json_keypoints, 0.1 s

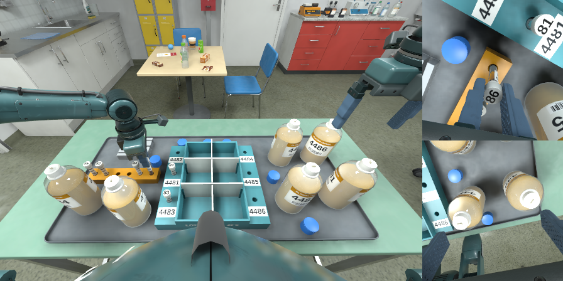R 382 -329 315, 0 0 -100, -1 -100 0, 110. L 444 213 108, 0 0 -100, -96 -27 0, 20. Base. Head 0 45. Camera 111 0 531, 71 0 -71, 0 -100 0
{"right": {"points": [382.3, -328.4, 434.6, 382.6, -263.7, 314.4, 381.8, -393.7, 314.7]}, "left": {"points": [443.8, 212.4, 227.7, 424.9, 207.2, 107.6, 462.9, 217.8, 107.7]}, "base": [0.0, 0.0, 0.000], "head": [-0.001, 0.785]}

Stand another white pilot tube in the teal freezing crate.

{"right": {"points": [382.4, -328.4, 434.9, 382.7, -263.7, 314.8, 381.9, -393.7, 315.0]}, "left": {"points": [441.6, 204.8, 266.3, 425.0, 200.3, 146.3, 458.4, 209.6, 146.3]}, "base": [-0.3, -0.1, 0.000]}
